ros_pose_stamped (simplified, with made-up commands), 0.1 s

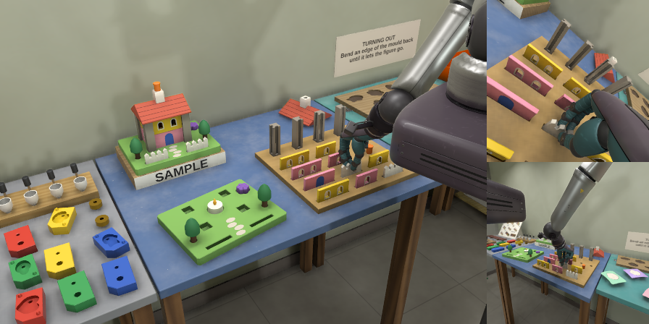R 398 -127 27, 0 -1 -100, 96 -27 0, 4, tips 15 38 124, 24 56 126, 6 57 125, -10 40 64, -21 39 58. Base. Camera -181 748 671, 64 -56 -52, -67 -74 -4
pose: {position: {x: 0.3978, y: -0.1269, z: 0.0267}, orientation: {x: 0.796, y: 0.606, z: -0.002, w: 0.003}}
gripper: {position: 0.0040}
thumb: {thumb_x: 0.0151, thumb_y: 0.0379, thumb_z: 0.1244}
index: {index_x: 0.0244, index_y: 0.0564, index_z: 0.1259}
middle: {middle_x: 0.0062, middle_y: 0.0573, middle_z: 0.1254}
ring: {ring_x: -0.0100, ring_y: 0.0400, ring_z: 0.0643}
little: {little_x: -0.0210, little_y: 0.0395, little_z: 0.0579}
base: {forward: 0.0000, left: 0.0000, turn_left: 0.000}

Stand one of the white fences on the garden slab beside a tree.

pose: {position: {x: 0.3979, y: -0.1267, z: 0.0311}, orientation: {x: 0.796, y: 0.606, z: -0.002, w: 0.003}}
gripper: {position: 0.0000}
thumb: {thumb_x: 0.0158, thumb_y: 0.0449, thumb_z: 0.1222}
index: {index_x: 0.0234, index_y: 0.0514, index_z: 0.1239}
middle: {middle_x: 0.0061, middle_y: 0.0541, middle_z: 0.1242}
ring: {ring_x: -0.0100, ring_y: 0.0400, ring_z: 0.0613}
little: {little_x: -0.0204, little_y: 0.0395, little_z: 0.0560}
base: {forward: 0.0000, left: -0.0001, turn_left: 0.000}
